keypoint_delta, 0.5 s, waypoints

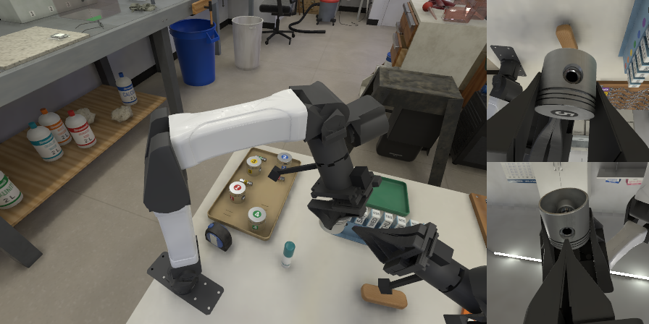R 227 441 271, -77 -21 60, -62 10 -78, 0. L 183 435 305, 43 85 -30, 62 -4 78, 51. Camera 651, 0 68 73, 100 0 0

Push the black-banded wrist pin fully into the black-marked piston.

R517501486503498503497499496 L494550571495502521530500522
